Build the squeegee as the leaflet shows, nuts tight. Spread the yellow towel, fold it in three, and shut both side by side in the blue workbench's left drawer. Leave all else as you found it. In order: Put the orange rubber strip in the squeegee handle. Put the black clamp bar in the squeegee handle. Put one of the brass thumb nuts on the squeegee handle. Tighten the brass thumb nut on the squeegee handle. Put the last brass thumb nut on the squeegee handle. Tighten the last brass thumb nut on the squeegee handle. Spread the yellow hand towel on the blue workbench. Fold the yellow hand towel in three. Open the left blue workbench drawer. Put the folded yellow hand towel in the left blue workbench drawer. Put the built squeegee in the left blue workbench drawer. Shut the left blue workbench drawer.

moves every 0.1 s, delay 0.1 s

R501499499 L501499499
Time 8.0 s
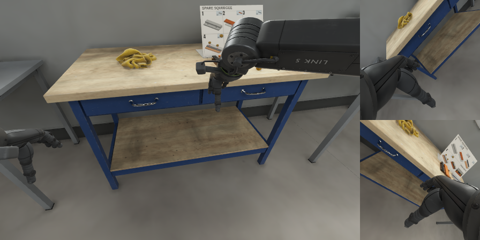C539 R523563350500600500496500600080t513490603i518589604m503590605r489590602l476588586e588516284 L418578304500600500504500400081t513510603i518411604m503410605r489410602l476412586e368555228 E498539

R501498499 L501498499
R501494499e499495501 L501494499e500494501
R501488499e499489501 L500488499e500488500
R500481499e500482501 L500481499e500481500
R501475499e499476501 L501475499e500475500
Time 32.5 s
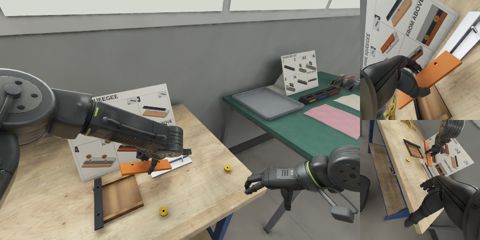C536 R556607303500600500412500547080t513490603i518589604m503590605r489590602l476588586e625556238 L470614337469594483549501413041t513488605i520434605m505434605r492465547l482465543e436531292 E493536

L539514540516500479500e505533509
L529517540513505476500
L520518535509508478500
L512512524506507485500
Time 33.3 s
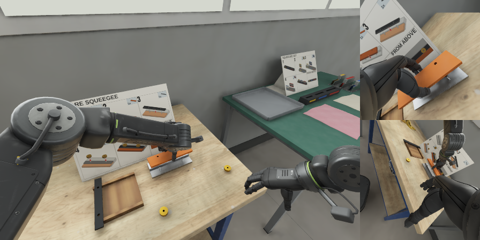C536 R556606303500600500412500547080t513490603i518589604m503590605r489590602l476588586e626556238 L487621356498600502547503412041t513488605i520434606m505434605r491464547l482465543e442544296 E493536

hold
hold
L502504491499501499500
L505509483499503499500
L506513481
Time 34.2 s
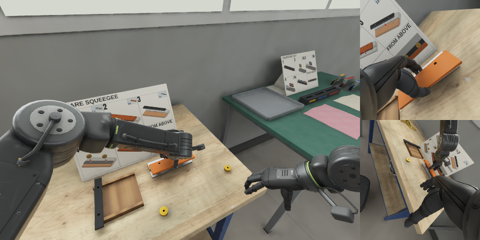C536 R556606303500600500412500547080t513490603i518589604m503590605r489590602l476588586e626556238 L489626351499600501545501410041t513488605i520434606m505434606r491464547l482465543e441546296 E493536

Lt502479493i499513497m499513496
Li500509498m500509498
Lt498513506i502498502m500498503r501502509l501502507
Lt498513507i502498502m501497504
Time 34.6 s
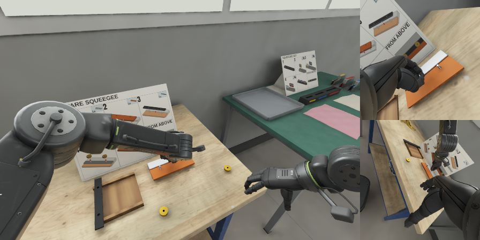C536 R556606303500600500412500547080t513490603i518589604m503590605r489590602l476588586e626556238 L489626350499600501544501410000t515458597i518451603m505452601r491464547l482465543e441546296 E493536

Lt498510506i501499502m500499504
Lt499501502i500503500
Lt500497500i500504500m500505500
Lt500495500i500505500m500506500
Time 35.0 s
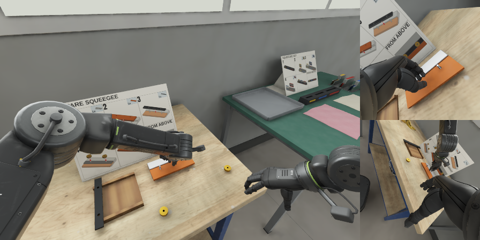C536 R556606303500600500412500547080t513490603i518589604m503590605r489590602l476588586e626556238 L489626350499600501544501410007t513470604i520450605m505451606r492466556l482467550e441546296 E493536

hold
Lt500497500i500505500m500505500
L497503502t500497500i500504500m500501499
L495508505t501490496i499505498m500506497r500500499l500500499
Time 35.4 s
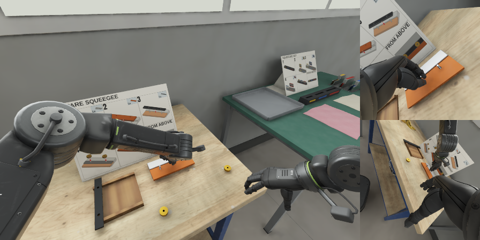C536 R556606303500600500412500547080t513490603i518589604m503590605r489590602l476588586e626556238 L489626350499600501544501410000t513466604i520454605m505456606r492466556l482467550e441546296 E493536

L494511506t502480491i497509496m499510494r500500497l500500498
L495511505t503476487i497511494m499513493
L497511502t501486494i498507497m499508496l501500498e498514501
L499510500t500496499i499503499m500502499r499500498l501500498e496518501
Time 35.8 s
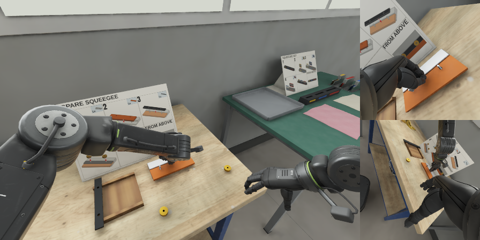C536 R556606303500600500412500547080t513490603i518589604m503590605r489590602l476588586e626556238 L488629352499600500544501410000t513461603i520457605m505460604r492466553l482467548e441548297 E493536

L499507499t499502500i499500500m500499501r499500498e497515501
L499506499r500500498l500500498
Lm499499501r500499498
Lt499498499l500499499
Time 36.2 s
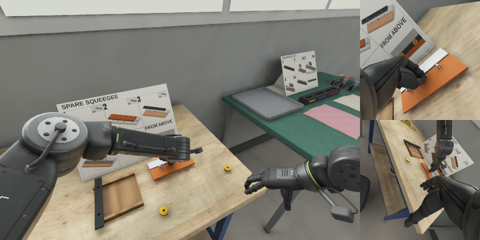C536 R556606303500600500412500547080t513490603i518589604m503590605r489590602l476588586e626556239 L488631353499600501544501410000t513463603i520457605m505460604r492466551l483467546e440552298 E493536

L499505498t501487495i499505498m499505497l500499500
Lt502478490i498509496m499509495l500499500
L499505498t503477489i497511495m500510494r500499498l500499499 E504502
E523509
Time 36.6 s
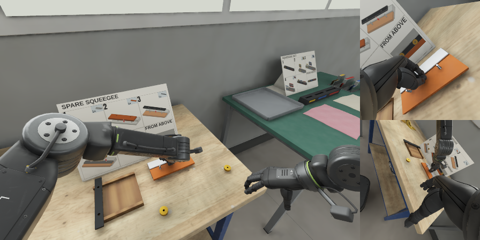C536 R556606303500600500412500547080t513490603i518589604m503590605r489590602l476588586e626556239 L488631353499600501544502410000t513460602i520458604m504462604r492465550l482466545e440552298 E493536

Ll500500498 E554521
Li496509496r500499498l500500499 E586534
Ll500500499 E604541
E603541
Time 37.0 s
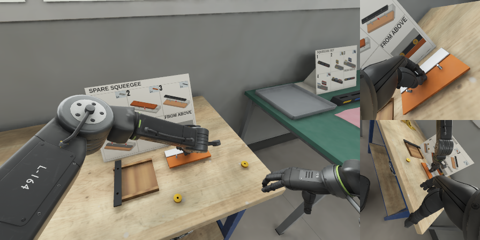C539 R565605295500600500419500558080t513490603i518589604m503590605r489590602l476588586e627555223 L504630354499600501533502406000t513458602i521459604m504462603r492464548l482465544e450551305 E500538

E581532
Lt502483490m499508495
Lt502483489i497508496
Lt501483489
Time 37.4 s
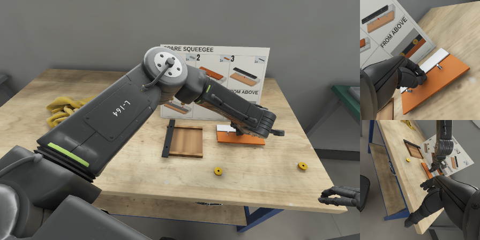C548 R589601263500600500450500587080t513490603i518589604m503590605r489590602l476588586e615550171 L558625341500600502491502400000t513458602i521459604m505463603r492464547l482465543e488547319 E525548

Li497508497m498507495
Lt500483489i497506497
Li497506498
Lt499484490i497505498m497506497
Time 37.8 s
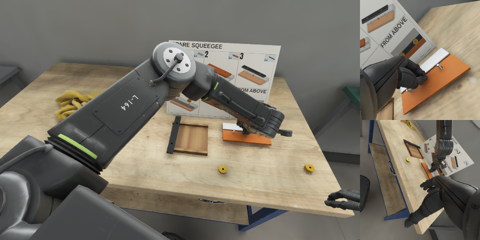C549 R590600261500600500452500588080t513490603i518589604m503590605r489590602l476588586e614550168 L561625340500600502488502401000t515458601i522460604m505463602r492464547l482465543e491546319 E527549

L499499498t498486491i498504499m499504498
L499486498t497501497i500496501m499492503r500501501l500500501
L497474500497505501500t495521501i501481503m499476506r500501504l501501505
L490467506491517501500t496530503i501476503m501469507r500502507l501502506
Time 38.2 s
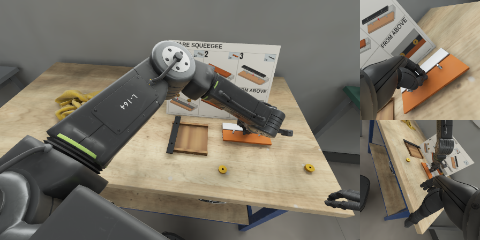C549 R590600261500600500452500588080t513490603i518589604m503590605r489590602l476588586e613550168 L561623339500600501488501401000t514458599i523457605m504465600r492464548l482465543e490546319 E527549

L478468511486529502500t496529504i500479502m499474505r500502507e454480519
L463473516483537501500i499489499m500487500l500501503e437483522
L450477518484541499500i498496499r500500502e425490521
L438481516487543496500t501501500i498499499e415496517
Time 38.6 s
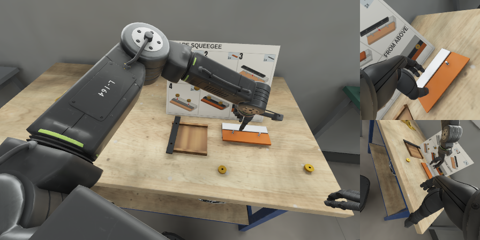C549 R590600261500600500452500588080t513490603i518589604m503590605r489590602l476588586e613550168 L555615342496599489464488408038t510486603i523435607m504436607r492466555l482467549e477540324 E527549

L430486512491544494500t501500501
L424491506495544493500t501499501m501500500
L422496500499544492500t501499501
L422501494502544491500i499501499
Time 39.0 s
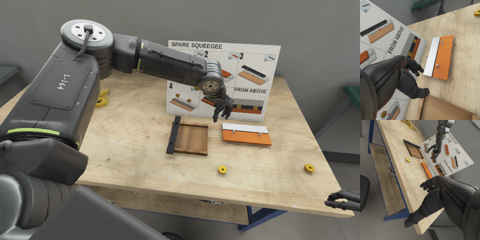C549 R590600260500600500452500588080t513490603i518589604m503590605r489590602l476588586e613550168 L531610346492598480420482442040t511487604i521434606m505435606r492466555l482467550e449539328 E527549

L425504489505544490500m500500499
L429508485508543489500t501499500
L436509483509541489500
L444510484510536490500
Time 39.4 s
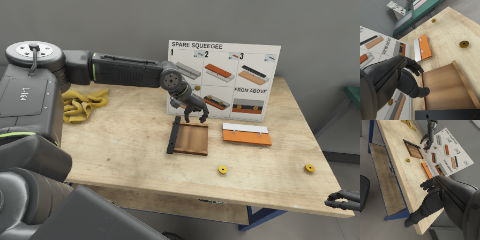C549 R590600260500600500452500588080t513490603i518589604m503590605r489590602l476588586e614550168 L508611343496599490401495486039t512486604i520435605m505435605r492466555l482467550e422547323 E527549

L455509487509528492500
L472507491506518495500e477506485
Le491500494
hold
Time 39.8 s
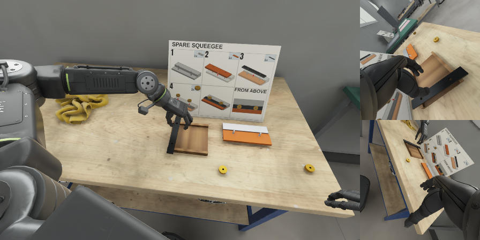C549 R590600261500600500452500588080t513490603i518589604m503590605r489590602l476588586e614550168 L495614339503600500401503516038t512486604i520435605m505435605r492466555l482467550e407552315 E527549

hold
L499499499
L498500499
L495507500
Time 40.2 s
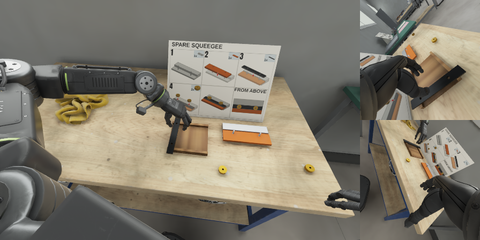C549 R590600261500600500452500588080t513490603i518589604m503590605r489590602l476588586e614550168 L494614339503600500402503517038t512486604i520435605m505435605r492466555l482467550e406551314 E527549

L491517501
L490522501500499500500
L491523501
L494521500
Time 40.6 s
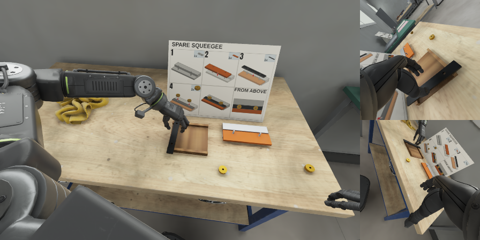C549 R590600261500600500452500588080t513490603i518589604m503590605r489590602l476588586e614550168 L492619339503600500401503517038t512486604i520435605m505435605r492466555l482467550e406553314 E527549

L497520500
L499514499
hold
hold
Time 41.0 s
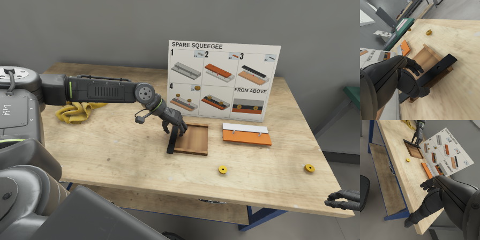C549 R590600261500600500452500588080t513490603i518589604m503590605r489590602l476588586e614550168 L491625340503600500401503516038t512486604i520435605m505435605r492466555l482467550e406555314 E527549

hold
hold
Lt500496500i500504500m501504500
Li500505500
Lt500496500i500505500m500505500
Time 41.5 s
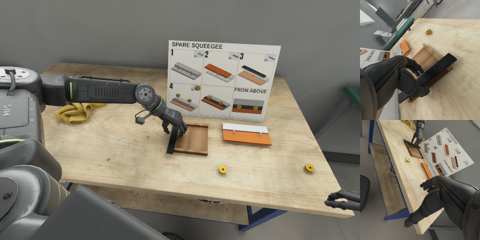C549 R590600261500600500452500588080t513490603i518589604m503590605r489590602l476588586e614550168 L491626340503600500401503516037t512486604i520436605m505435605r492466555l482467550e407556314 E527549

Lt500496500i500505500m500505500
Li500505500m500505500
Lt500497500i500505500m500505500
Lt500497500i500505500m500505500
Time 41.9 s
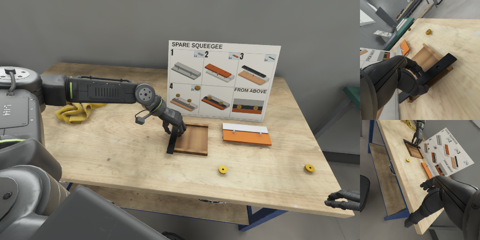C549 R590600261500600500452500588080t513490603i518589604m503590605r489590602l476588586e614550168 L491626340503600500401503516026t512481604i520442605m505442605r492466555l482467550e406556314 E527549

Lt500497500i500505500m500505500
Lt500501500i500501500m500505500
Lt501494499i499503499m500502499
Lt502485496i499506497m499505497r500500498l500499498
Lt502477493i498510497m499507496l501500498
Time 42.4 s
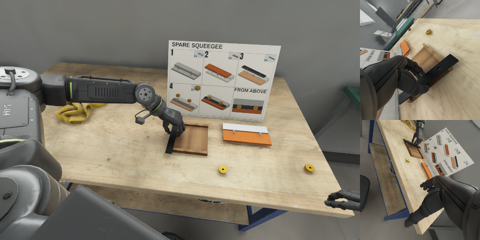C549 R590600261500600500452500588080t513490603i518589604m503590605r489590602l476588586e614550168 L491626340503600500401503516022t512481604i520446606m506447606r492466555l482467550e406556314 E527549

Lt502479493m499508496r500500497
Lt502480494i498511497m500509497l501500498
Lm500509496r500500498
Lr500500498l500500498
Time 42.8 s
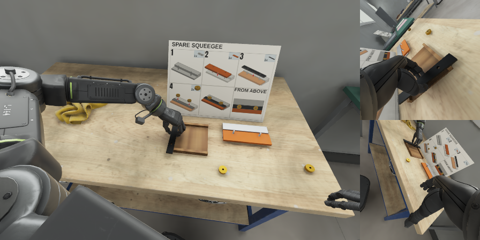C549 R590600261500600500452500588080t513490603i518589604m503590605r489590602l476588586e614550168 L491626340503600500401503516019t513478604i519446605m505446605r492466552l483467547e407556314 E527549

hold
Lr500500498l500500498
hold
L499488499t501480494r500500498l500499498
L500474499499500500500
L509460503495493501500
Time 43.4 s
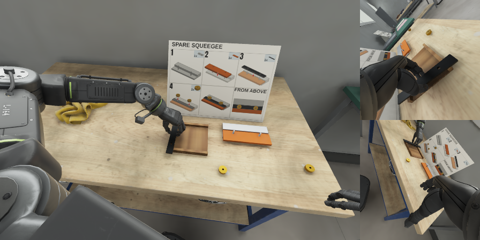C549 R590600260500600500452500588080t513490603i518589604m503590605r489590602l476588586e614550168 L491624340503600500401503516019t512478604i519447605m505447605r492466549l482467544e406555314 E527549

L521452506488485502500r499499499l500499499e512483510
L536452509485477504500e525479517
L547457510484472506500e538475523
L555466509487469508500
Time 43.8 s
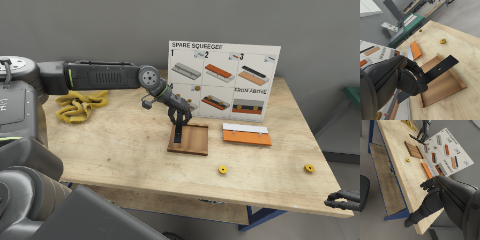C549 R590601261500600500452500588080t513490603i518589604m503590605r489590602l476588586e614550168 L499610342501599488400501499019t512478604i519447605m505446605r491465548l482465543e409551316 E527549

L558473506489468510500i499510497r500499499
L559482503492467511500
L558490501495466512500
L557497499498465512500
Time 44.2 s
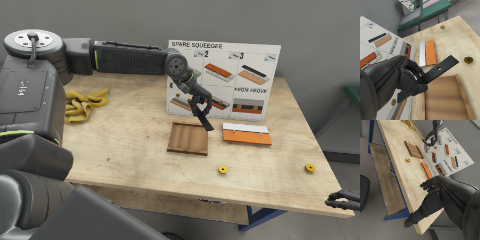C549 R590600260500600500452500588080t513490603i518589604m503590605r489590602l476588586e614550168 L515602343497597476406489469019t511478604i520447605m505446605r491465547l482465543e425542324 E527549

L555503499501465512500e573474508
L553508498504465511500e574476502
L551512497506465510500e576481497
L548516497509465508500
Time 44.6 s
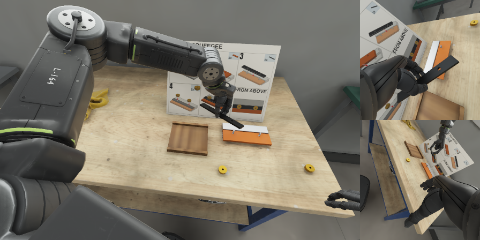C549 R590600260500600500452500588080t513490603i518589604m503590605r489590602l476588586e614550168 L533602343493596472427476436019t511478604i520447605m505446605r492465547l482465543e447533327 E527549

L546519498512466507500
L543521499516467504500e570507486
L541523501519468501500e564522486
L538523503520472498500e554533487
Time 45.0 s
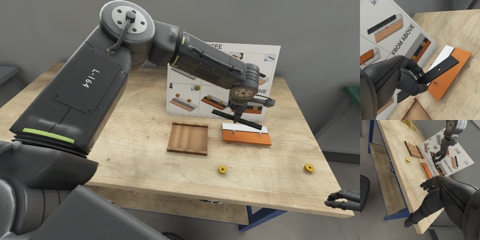C549 R590600260500600500452500588080t513490603i518589604m503590605r489590602l476588586e613550168 L550609344494598482464481409019t511478604i520447605m505446605r492465547l482465543e471531324 E527549

L534522504520477496500
L524517503516484496500t503480494m499509497r500499499
L513510501
hold
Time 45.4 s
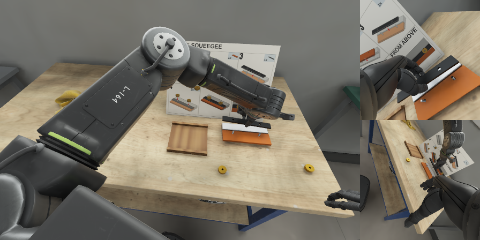C549 R590601260500600500452500588080t513490603i518589604m503590605r489590602l476588586e613550168 L561616346499600501487501401019t512478604i520447605m505446605r492464547l482465543e487540320 E527549

hold
hold
hold
hold
hold
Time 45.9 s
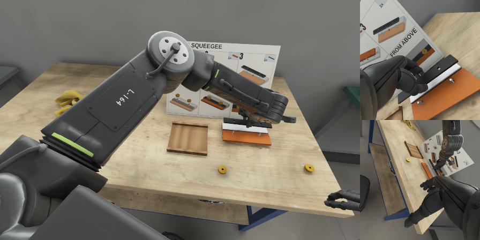C549 R590600260500600500452500588080t513490603i518589604m503590605r489590602l476588586e613550168 L562616346500600504489504401019t512478604i520447606m504446605r492464547l482465543e489542319 E527549

L498500500
hold
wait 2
L498503490500499499500
L498507482
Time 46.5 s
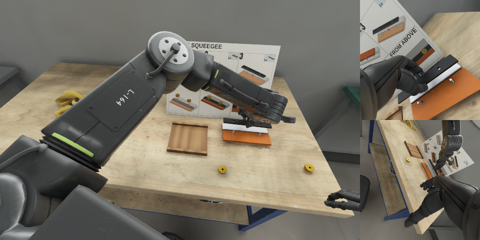C549 R590600260500600500452500588080t513490603i518589604m503590605r489590602l476588586e613550168 L562617346500600503489503401019t512478604i520447606m504446605r492464547l482465543e489542319 E527549

L498510480499498499500
L498511484
hold
hold
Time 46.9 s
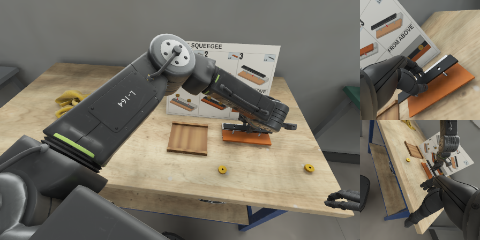C549 R590600260500600500452500588080t513490603i518589604m503590605r489590602l476588586e613550168 L561620341501600503491503400019t512478604i520447606m504446605r492464547l482465543e490543319 E527549

hold
L499500499
hold
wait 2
L499500499
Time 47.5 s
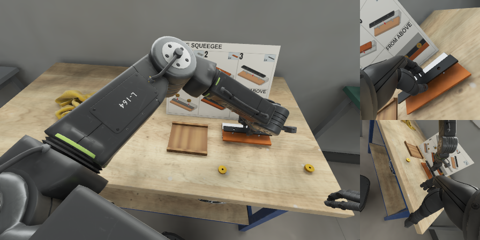C549 R590600260500600500452500588080t513490603i518589604m503590605r489590602l476588586e613550168 L561621340501600503491503400019t512478604i520447606m504446605r492464547l482465543e490544319 E527549

L499502499
L499505499
L499507499
L499508499
hold
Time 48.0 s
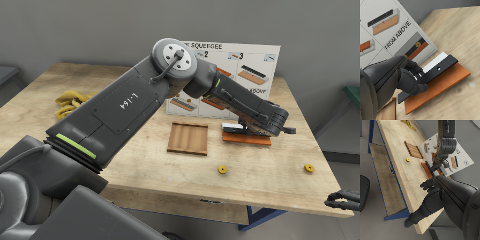C549 R590600260500600500452500588080t513490603i518589604m503590605r489590602l476588586e613550168 L562622340501600503491503400019t512478604i520447606m504446605r492464547l482465543e491545319 E527549

hold
L498500500
hold
hold
hold
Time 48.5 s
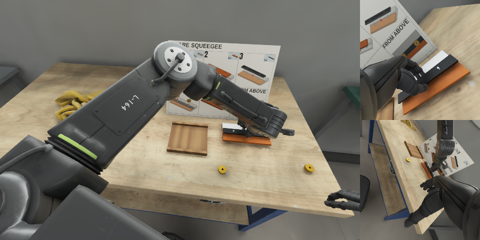C549 R590600260500600500452500588080t513490603i518589604m503590605r489590602l476588586e613550168 L562624340501600503491503400019t512478604i520447606m504446605r492464547l482465543e491546319 E527549

L499500499t502485495i499508497m500507497
Lt500495499i500503499m500502499
Lt500501500i500499500m500499500
Lt500501500i500498500
Lt500501500i500498500m500498500
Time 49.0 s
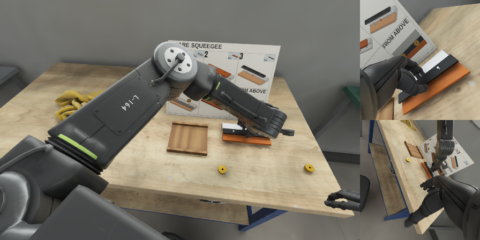C549 R590600260500600500452500588080t513490603i518589604m503590605r489590602l476588586e613550168 L562624340501600503491503400020t512479604i520447605m504446605r492464547l482465543e491546319 E527549

Lt500502500i500497500m500497500
Lt500505500i500493500m500493500r500501501l500500501
Lt501504500i500492500l500502502
Lt501502500i500492500r500502505l500501504
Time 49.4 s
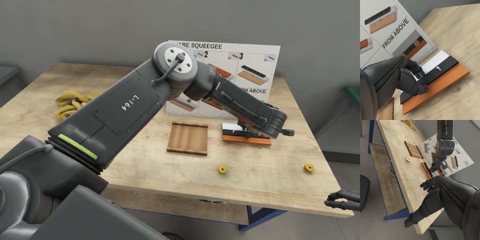C549 R590601260500600500452500588080t513490603i518589604m503590605r489590602l476588586e613550168 L562624340501600503491503400027t512482604i520443605m504442605r492464547l482465543e491546319 E527549

Li500497500m501498500r500501504l500501503
Li500501500
Li500502500r500502503l500500503
Li500501500r500501503
